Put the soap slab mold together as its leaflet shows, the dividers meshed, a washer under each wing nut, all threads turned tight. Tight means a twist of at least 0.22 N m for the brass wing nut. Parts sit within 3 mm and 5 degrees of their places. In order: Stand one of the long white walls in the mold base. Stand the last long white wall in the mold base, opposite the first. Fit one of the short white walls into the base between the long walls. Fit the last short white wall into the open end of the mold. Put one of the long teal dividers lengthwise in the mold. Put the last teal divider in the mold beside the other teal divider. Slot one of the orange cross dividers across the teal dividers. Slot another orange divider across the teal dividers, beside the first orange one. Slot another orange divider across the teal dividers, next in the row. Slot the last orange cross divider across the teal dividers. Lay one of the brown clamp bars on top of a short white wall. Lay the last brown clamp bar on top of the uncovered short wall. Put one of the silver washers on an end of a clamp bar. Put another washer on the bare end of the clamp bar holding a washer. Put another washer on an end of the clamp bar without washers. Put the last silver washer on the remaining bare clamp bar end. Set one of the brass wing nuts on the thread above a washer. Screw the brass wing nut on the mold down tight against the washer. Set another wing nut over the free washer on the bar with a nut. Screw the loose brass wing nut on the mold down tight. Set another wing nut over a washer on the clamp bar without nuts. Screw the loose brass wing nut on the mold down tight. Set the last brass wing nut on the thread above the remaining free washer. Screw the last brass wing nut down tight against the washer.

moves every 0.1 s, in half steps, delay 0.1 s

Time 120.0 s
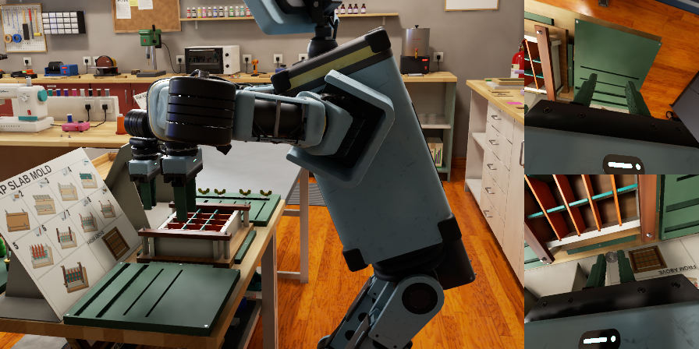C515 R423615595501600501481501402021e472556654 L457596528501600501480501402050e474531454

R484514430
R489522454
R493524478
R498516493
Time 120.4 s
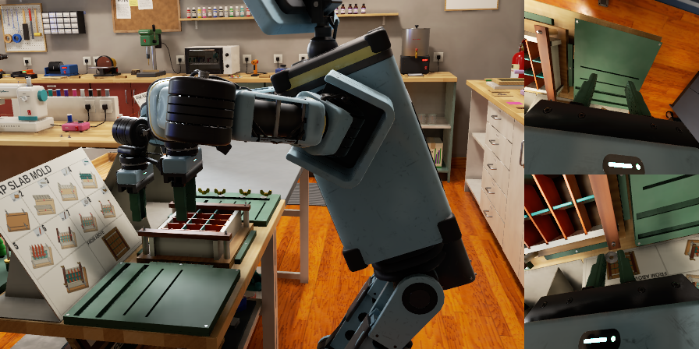C515 R420617581501600501481501402021e471557638 L457596528501600501480501402050e474531454

hold
R500500500
hold
R500500498
R507502498
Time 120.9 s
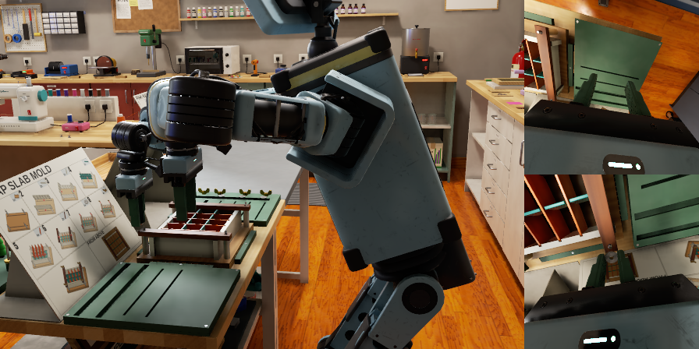C515 R419619580500600501481501402021e471558637 L457596528501600501480501402050e474531454

R513502497502500500500
R515504498
R513506497
R509508498
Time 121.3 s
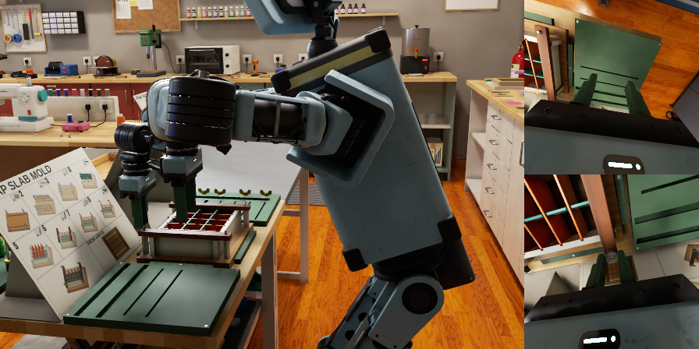C515 R421620579500600502481502402021e471558638 L457596528501600501480501402050e474531454

R502508500
R500508500
R500508500
hold
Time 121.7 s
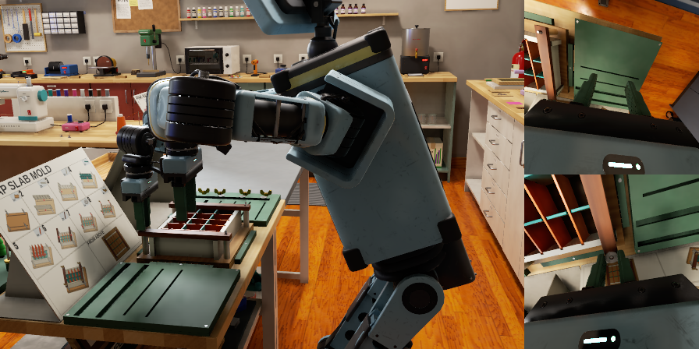C515 R422621579500600502481502402021e471559638 L457596528501600501480501402050e474531454

hold
hold
R500504500
R500506500500500500510
R500504500500500500508
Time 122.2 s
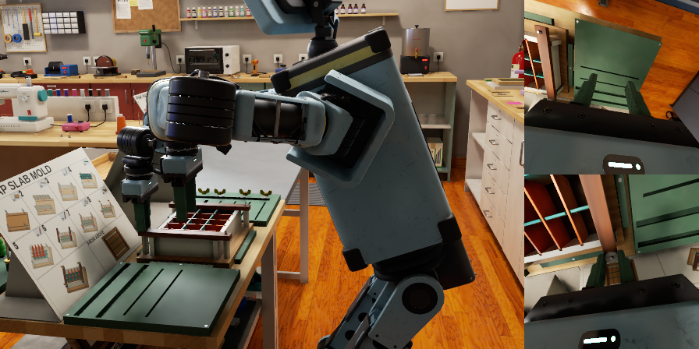C515 R422622579500600502481502402021e471560638 L457596528501600501480501402050e474531454

hold
hold
R500498500
R500488500
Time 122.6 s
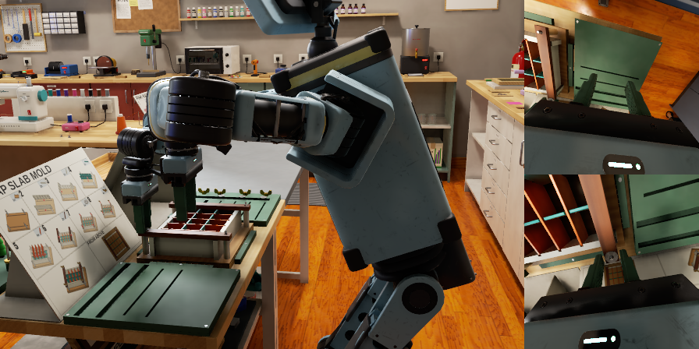C515 R422623579500600502481502402029e471560638 L457596528501600501480501402050e474531454

R501476504
R509474529
R519478554
R524484570
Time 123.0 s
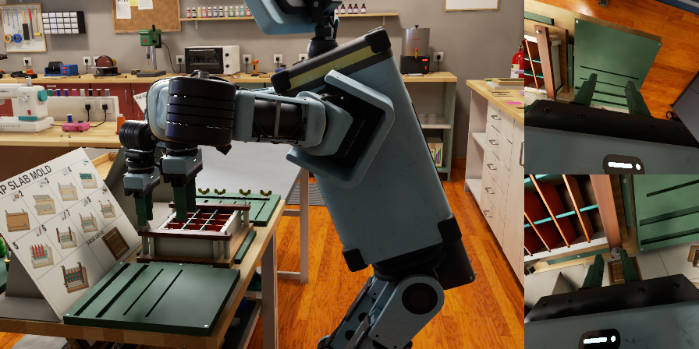C515 R424618583500600502481502402029e471558642 L457596528501600501480501402050e474531454

R527492575
R527498581
R530500588
R532500595
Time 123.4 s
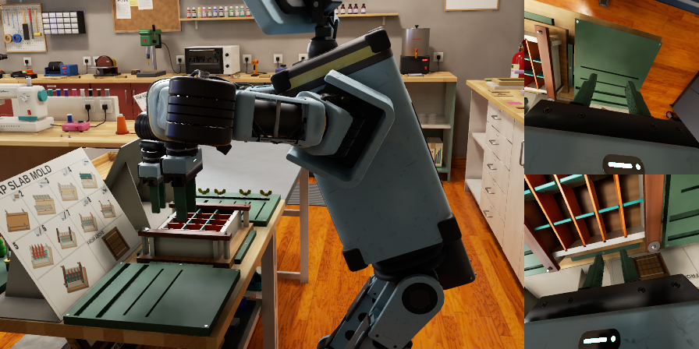C515 R430617601499600502481502402029e474557661 L457596528501600501480501402050e474531454

R533500599
R533500599
R533500599e549490584
R533500599
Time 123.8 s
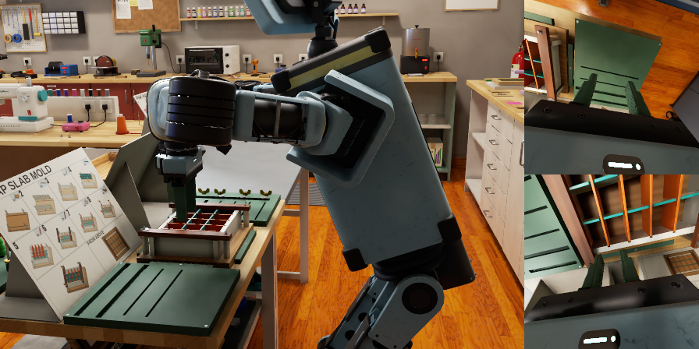C515 R437617622500600501481501402029e483556681 L457596528501600501480501402050e474531454

R535500599
R533500597
R533502599
R533500599500500498500
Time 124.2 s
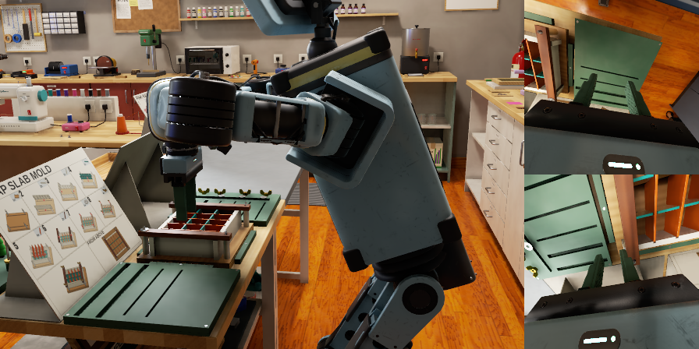C515 R444617644500600501481501402029e496555698 L457596528501600501480501402050e474531454

R533500599
R533500599
R533502597e572488543
R532502597
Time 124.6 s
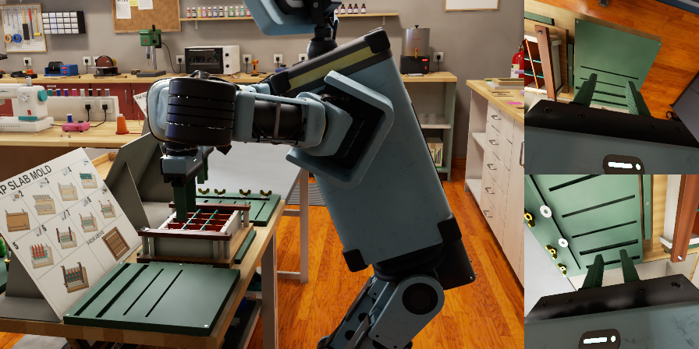C515 R452617666501600501481501402029e512554710 L457596528501600501480501402050e474531454

R530506594
R528520585
R523534572
R516548551
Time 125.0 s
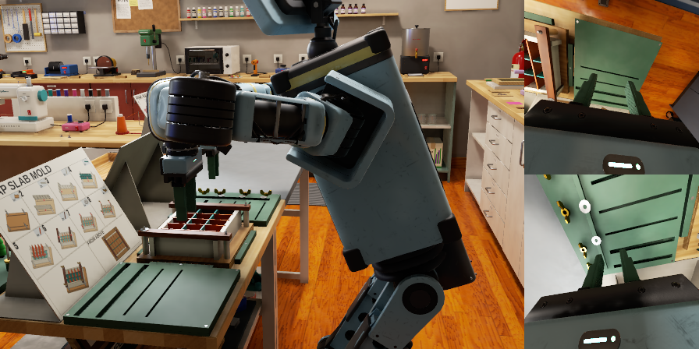C515 R458620685501600501481501402029e526553717 L457596528501600501480501402050e474531454

R509556531 L500500500
R504548516
R502534507
R500516500
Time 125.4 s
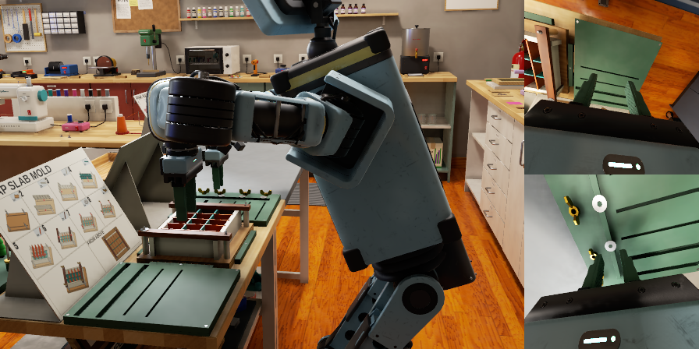C515 R460630691501600501481501402029e530556718 L457596528501600501480501402050e474531454

hold
hold
R507504498
R513510497
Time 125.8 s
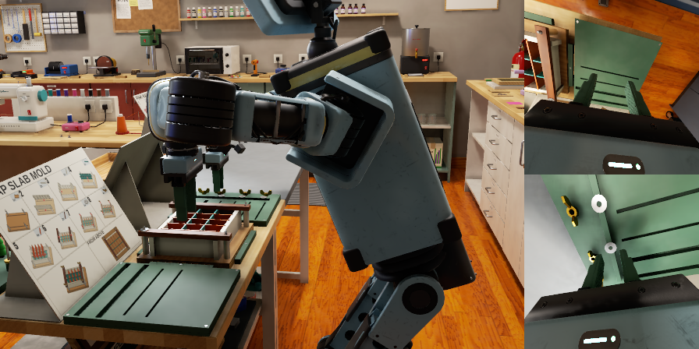C515 R460632691501600501481501402029e530557717 L457596528501600501480501402050e474531454

R511518499
R504524499
R500522500
R500512500
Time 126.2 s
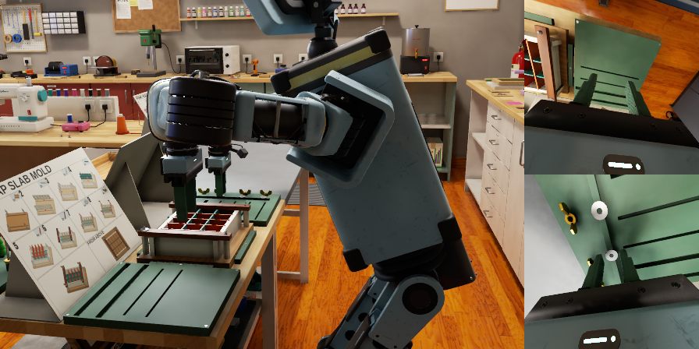C515 R462636691501600501481501402029e531558718 L457596528501600501480501402050e474531454

R500504500
hold
R500500500500500500471
hold
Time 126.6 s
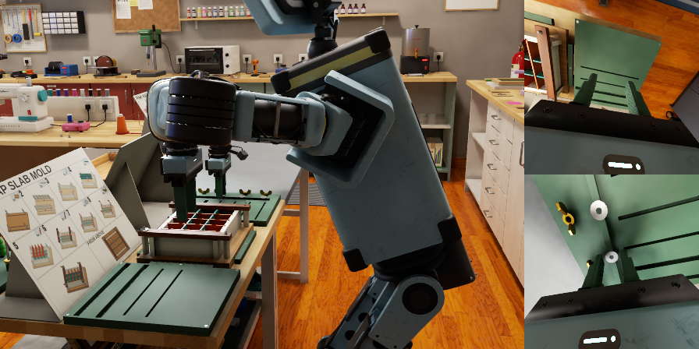C515 R462637691501600501481501402027e531559717 L457596528501600501480501402050e474531454

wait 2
R500498500
R500488498
R499476496
R501460480e500482502
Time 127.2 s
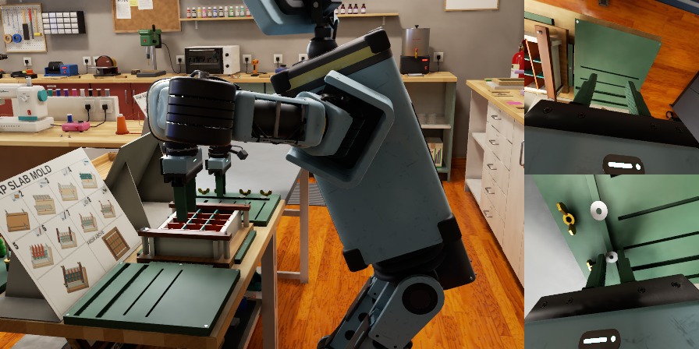C515 R462636691501600501481501402021e531558718 L457596528501600501480501402050e474531454

R504450458
R506456435
R506472419
R506482411
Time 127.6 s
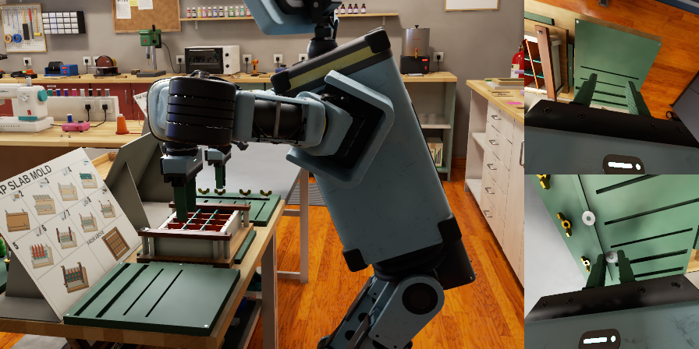C515 R463627682501600501481501402021e529555717 L457596528501600501480501402050e474531454

R505488404
R508490401e448500479
R508490401
R506488401
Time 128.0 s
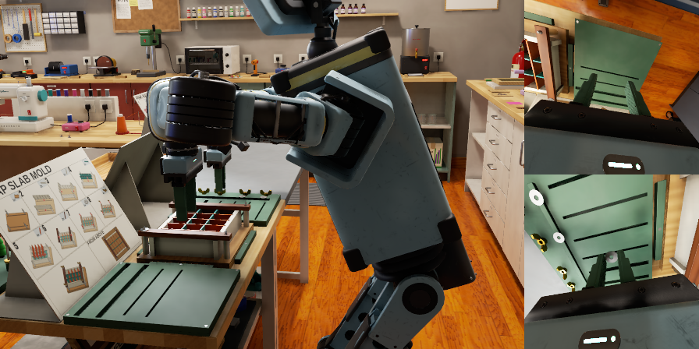C515 R464624662501600502481502402021e519556714 L457596528501600501480501402050e474531454

R507488399
R507488399
R507488399
R505488398e430500441
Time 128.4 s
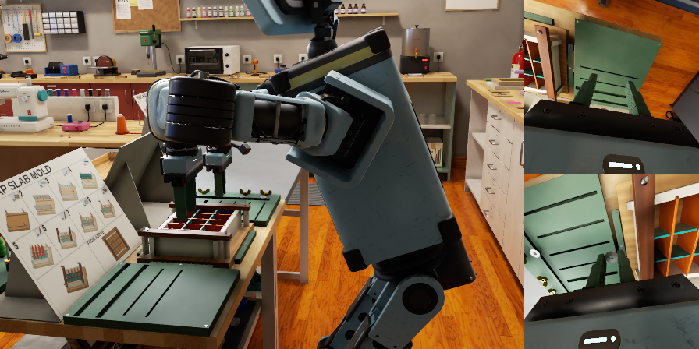C515 R466621640500600502481502402021e505558705 L457596528501600501480501402050e474531454

R507488399
R507488399
R507490399
R507488399
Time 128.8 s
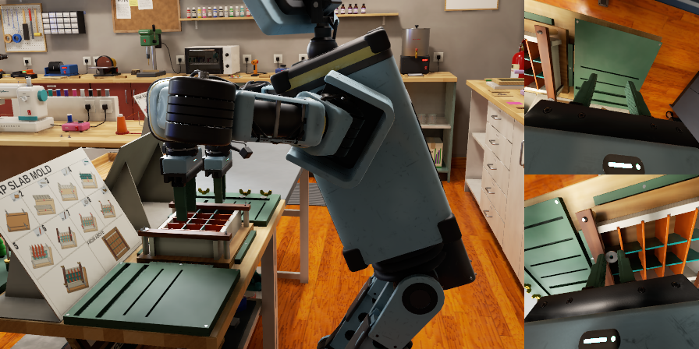C515 R467618617500600502481502402021e490558690 L457596528501600501480501402050e474531454

R507488399
R507490399
R506490402
R506492409
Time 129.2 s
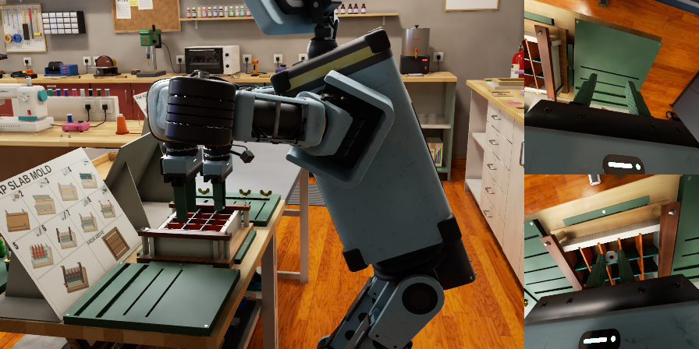C515 R468616595500600502481502402021e478559671 L457596528501600501480501402050e474531454

R504496417
R504504425
R504514435
R502522457
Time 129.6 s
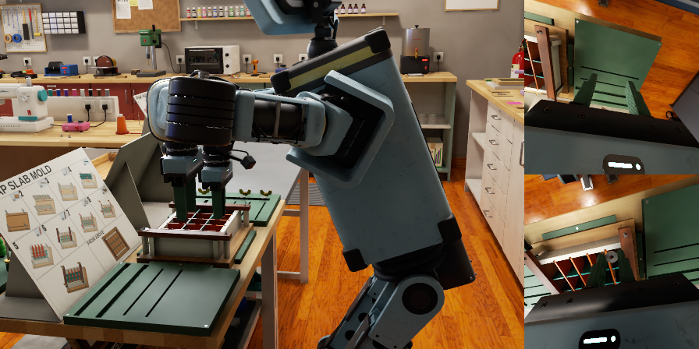C515 R470615576500600502481502402021e472560653 L457596528501600501480501402050e474531454

R501522480
R500514494
hold
hold
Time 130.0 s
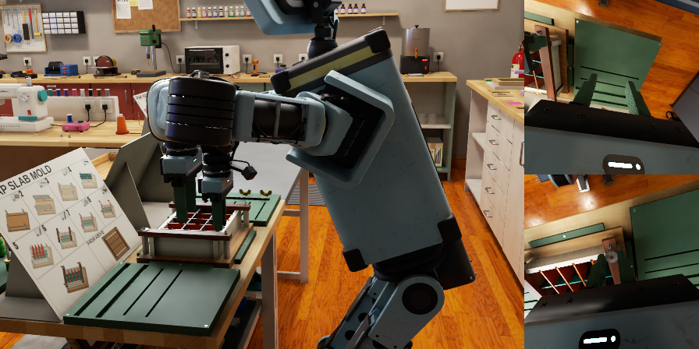C515 R470619570500600502481502402021e472562647 L457596528501600501480501402050e474531454

hold
R508500500
R515502498
R515504498498500500500
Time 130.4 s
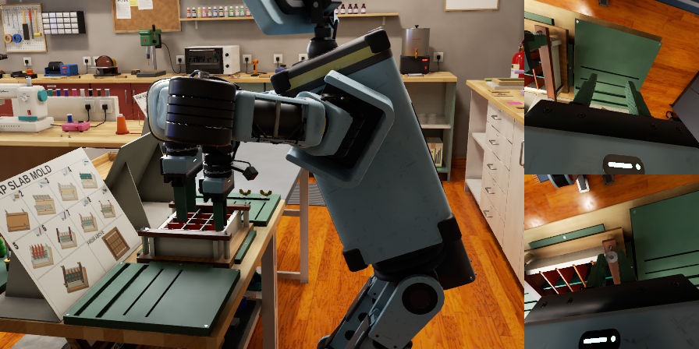C515 R471619570500600502481501402021e472562647 L457596528501600501480501402050e474531454

R513506499
R506508500
R502508499
R500508500
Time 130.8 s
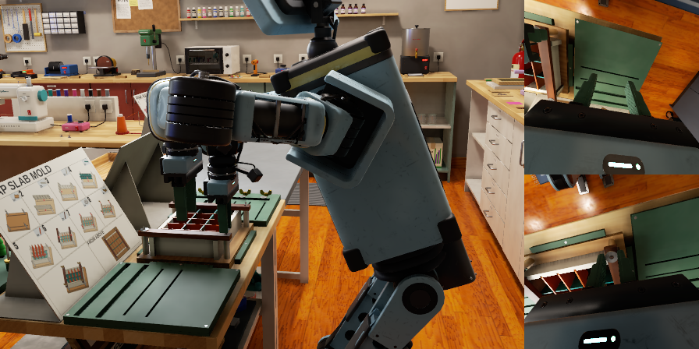C515 R473621569500600501481501402021e472563647 L457596528501600501480501402050e474531454

R500506500
R500504500
hold
hold
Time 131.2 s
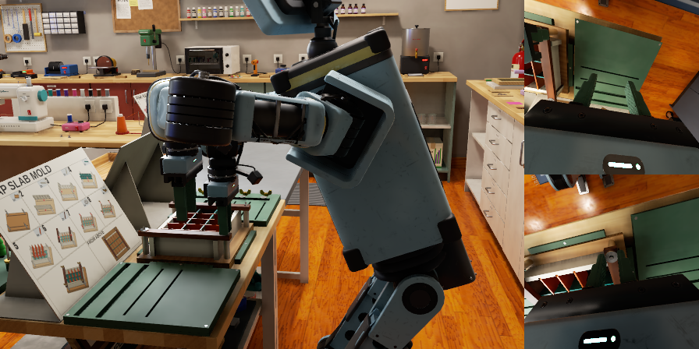C515 R473622569500600501481501402021e472564647 L457596528501600501480501402050e474531454

hold
R500502500
R500506500500498500510
R500506500500498500508
R500502500500500500500
hold
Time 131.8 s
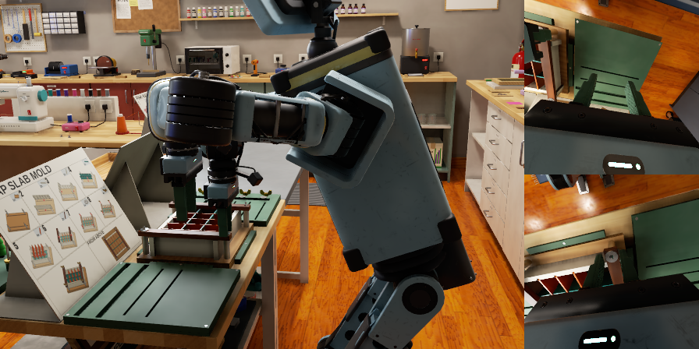C515 R473623569500600501482501402030e472565647 L457596528501600501480501402050e474531454

R500496500
R500486500
R500476506
R502474532
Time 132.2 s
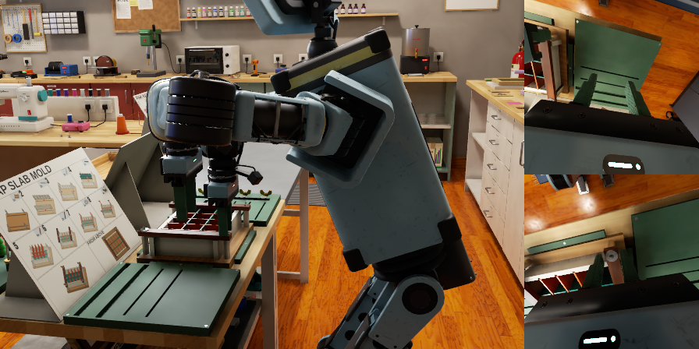C515 R473621569500600501482501402029e472564647 L457596528501600501480501402050e474531454

R502478558
R502486573
R503494579
R501498587e524486584
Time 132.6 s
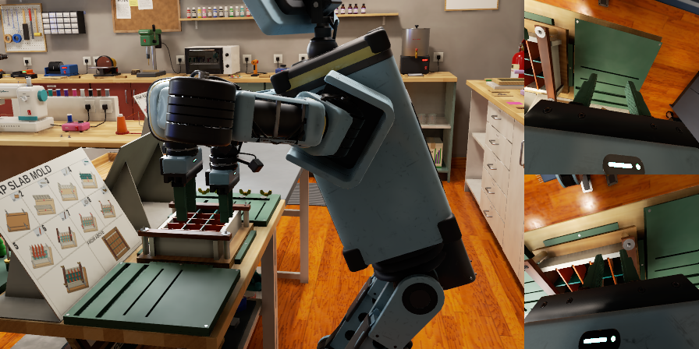C515 R474617580500600500482500402029e474561658 L457596528501600501480501402050e474531454

R501500593
R504500600
R505500602
R503500604
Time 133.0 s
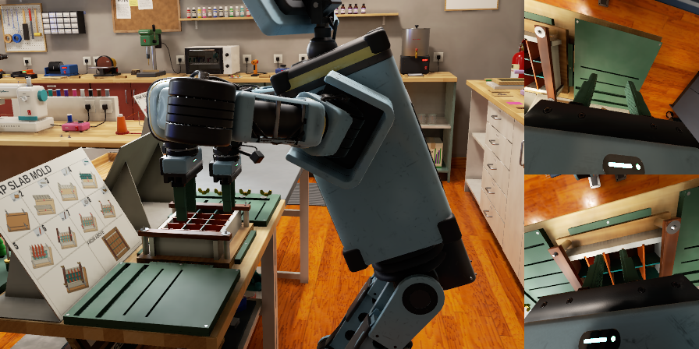C515 R474617600500600500482500402029e481559678 L457596528501600501480501402050e474531454

R503502604
R503500604
R505500604
R503500604502500500500e583482570
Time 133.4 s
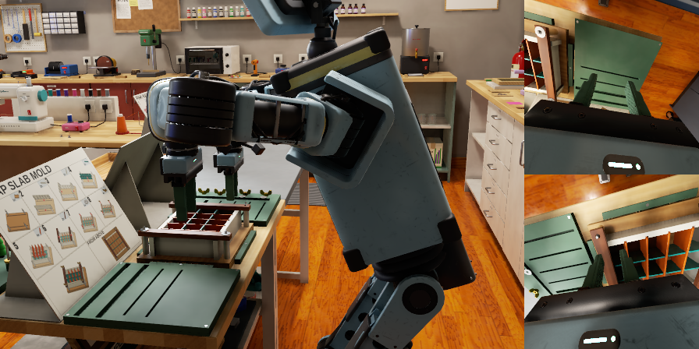C515 R475617624500600500482500402029e497557698 L457596528501600501480501402050e474531454

R503502604e586482561
R503500604e588486553
R505502604e591488548
R503500604
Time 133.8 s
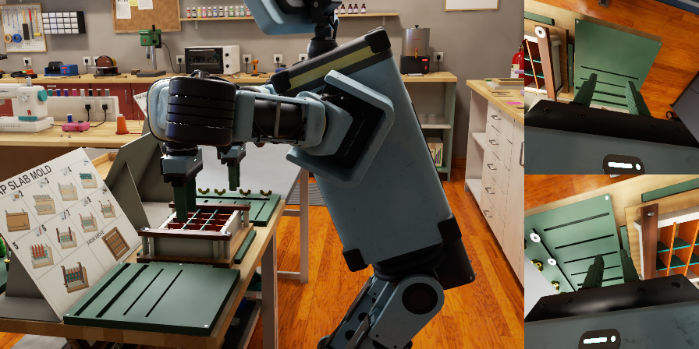C515 R476617647500600501482501402029e516554712 L457596528501600501480501402050e474531454

R502500606
R503502602
R502506597
R502520589
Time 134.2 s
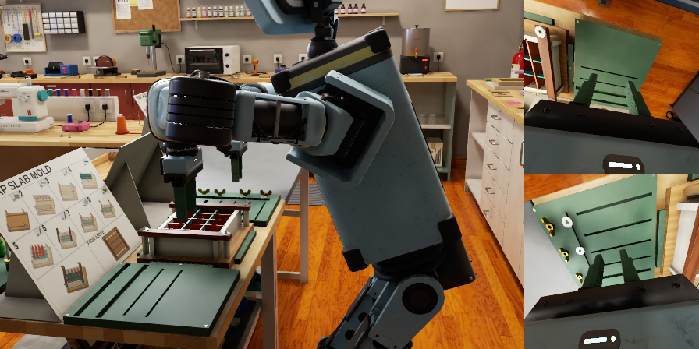C515 R477617669501600500482501402029e535552719 L457596528501600501480501402050e474531454

R502534575
R501548554
R500554535
R500548516
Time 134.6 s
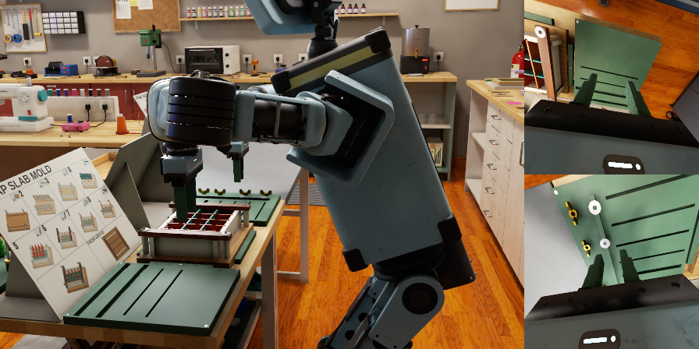C515 R477624686501600500482500402029e544553721 L457596528501600501480501402050e474531454

R500534506
R500516502
hold
hold
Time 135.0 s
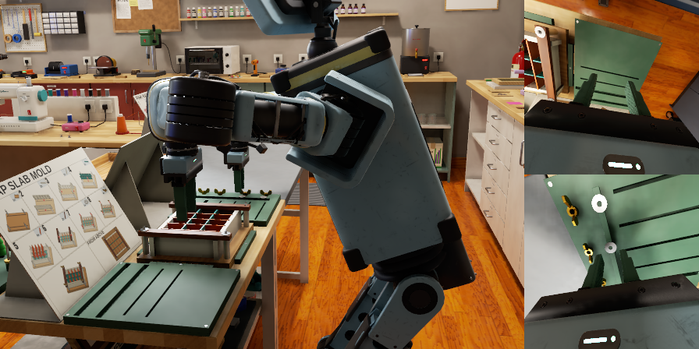C515 R477632688501600500482501402029e544555721 L457596528501600501480501402050e474531454

R507504498502500500500
R514510495
R511520497
R504524499500502500500
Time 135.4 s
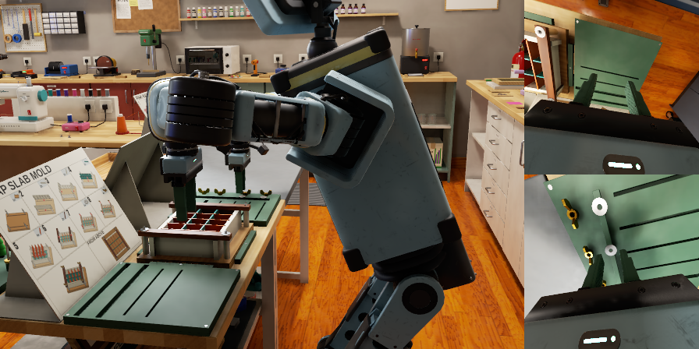C515 R479633688501600501482501402029e545555721 L457596528501600501480501402050e474531454

R500520500
R500512500
R500506500
hold
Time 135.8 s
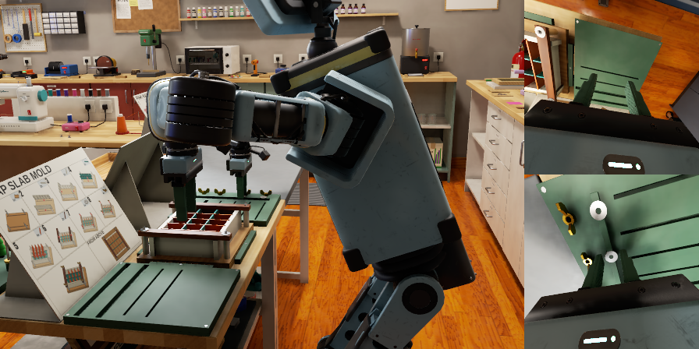C515 R479637687501600501481502402029e544557720 L457596528501600501480501402050e474531454

hold
R500500500500500500471
hold
hold
